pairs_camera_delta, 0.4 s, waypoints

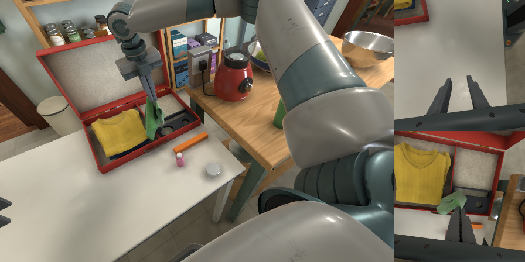R -165 -125 659, 8 60 79, 83 -49 28, 2. L -482 204 439, 2 67 74, 56 61 -56, 39. Base. Camera 624, 0 -65 -76

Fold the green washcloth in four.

R: position x=+17 y=-71 z=+65 rotation rx=+1.5 ry=+1.5 rz=-1.2 grip=-1 | L: position x=+0 y=+0 z=+0 | base forward=+0 left=+0 turn_left=+0.0
